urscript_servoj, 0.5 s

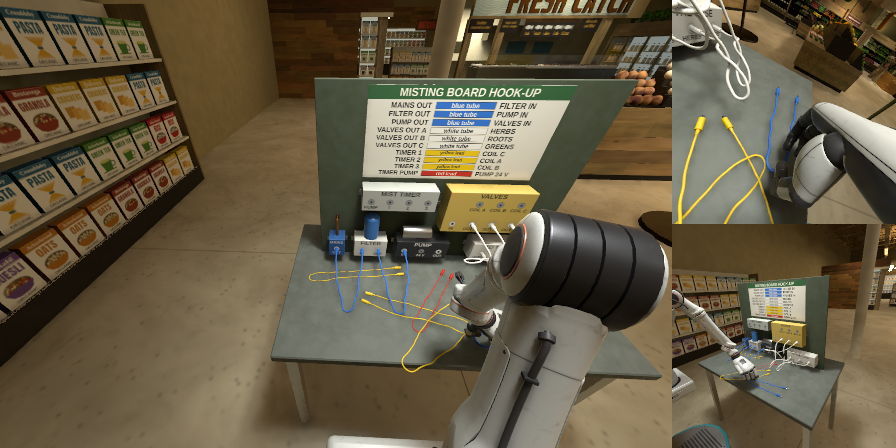R joints 24 22 130 -91 38 137, 475 -306 812, 16 -3 -99, -8 -100 2, 11, tips 24 44 154, 25 90 156, 9 62 105, -14 57 94, -30 55 85. Torso joints 502. Base. Camera 29 159 1584, 81 3 -59, 4 -100 0
servoj([0.4243, 0.3798, 2.2646, -1.5918, 0.6627, 2.3887])
rq_move(235)
set_thumb([0.024, 0.044, 0.154])
set_index([0.025, 0.090, 0.156])
set_middle([0.009, 0.062, 0.105])
set_ring([-0.014, 0.057, 0.094])
set_little([-0.030, 0.055, 0.085])
set_torso([0.502])
set_base([0.000, 0.000, 0.0000])

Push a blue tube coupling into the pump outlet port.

servoj([0.5203, 0.4497, 2.0490, -1.4283, 0.8905, 2.4302])
set_thumb([0.024, 0.043, 0.155])
set_index([0.025, 0.089, 0.156])
set_ring([-0.014, 0.058, 0.093])
set_base([0.000, 0.000, 0.0001])
